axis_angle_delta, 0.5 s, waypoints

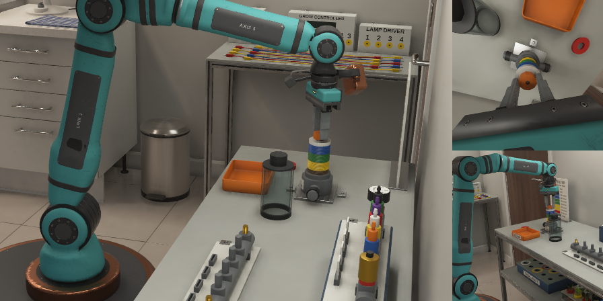R 687 202 168, 0 0 -100, -64 77 0, 34. Camera 1161 -1556 767, -36 87 -34, 92 39 2

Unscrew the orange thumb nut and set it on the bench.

position: 0.0 0.0 0.3; rotation: 0.00 0.00 1.00 66.1; gripper: 0.0
